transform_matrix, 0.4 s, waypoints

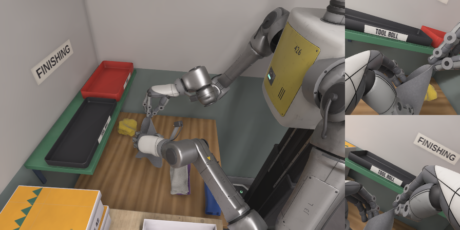R 551 0 372, 37 19 -91, 92 0 38, 0, tips 17 45 135, 26 54 136, 6 51 135, -11 51 131. L 546 42 291, 7 -79 -61, -100 -9 0, 45, tips 14 -20 134, 25 -82 135, 6 -81 136, -11 -82 132. Base. Camera 437 574 885, 3 -75 -66, -100 -8 4
right matrix: -0.077 0.925 0.373 0.551 0.981 0.005 0.192 0.000 0.175 0.381 -0.908 0.372; gripper: 0.000; thumb: 0.017 0.045 0.135; index: 0.026 0.054 0.136; middle: 0.006 0.051 0.135; ring: -0.011 0.051 0.131
left matrix: 0.052 -0.996 0.071 0.546 -0.612 -0.088 -0.786 0.042 0.789 -0.002 -0.614 0.291; gripper: 0.045; thumb: 0.014 -0.020 0.134; index: 0.025 -0.082 0.135; middle: 0.006 -0.081 0.136; ring: -0.011 -0.082 0.132
base: 0.000 0.000 0.000

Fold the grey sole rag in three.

right matrix: -0.081 0.926 0.370 0.551 0.980 0.005 0.200 0.000 0.184 0.378 -0.907 0.372; thumb: 0.020 0.065 0.127; index: 0.022 0.042 0.130; middle: 0.006 0.047 0.132
left matrix: 0.051 -0.996 0.076 0.546 -0.617 -0.091 -0.781 0.043 0.785 -0.007 -0.619 0.291; gripper: 0.046; thumb: 0.014 -0.019 0.134
